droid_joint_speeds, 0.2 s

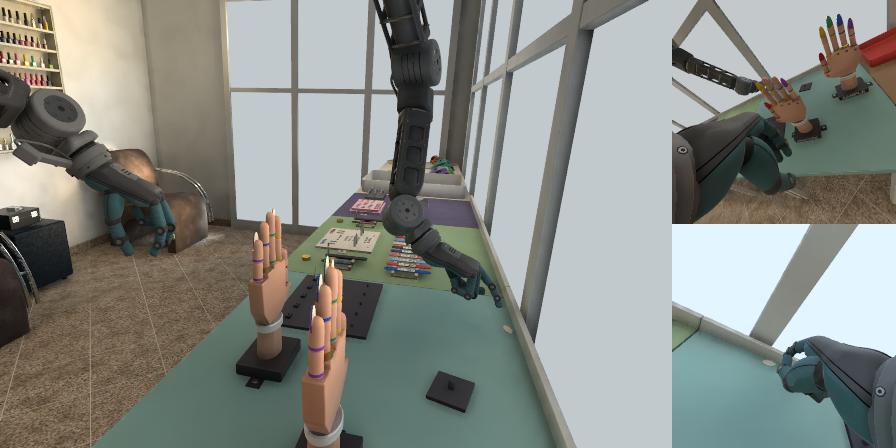R joints 18 49 -124 85 57 -50 -131, -133 -400 49, -18 -9 -98, -92 -33 20, 0, tips 33 78 95, 28 110 121, 5 40 64, -10 38 58. L joints 42 56 -107 119 70 -34 -62, 151 122 204, -1 -2 -100, 49 87 -2, 24, tips 15 -27 124, 24 -67 125, 6 -67 125, -10 -40 66. Torso joints 676. Camera -503 283 425, 72 -63 -28, -66 -75 2

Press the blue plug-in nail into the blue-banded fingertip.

[-0.27, -0.22, 0.09, -0.51, -0.03, 0.09, -0.41, 1.00, 0.000, 0.000, 0.000, 0.000, 0.000, 0.000, 0.000, 0.000, 0.000, 0.000, 0.000, 0.000, 0.01, 0.00, 0.00, 0.00, 0.00, 0.00, 0.00, 0.74, 0.000, 0.000, 0.000, 0.000, 0.000, 0.000, 0.000, 0.000, 0.000, 0.000, 0.000, 0.000, -0.002]
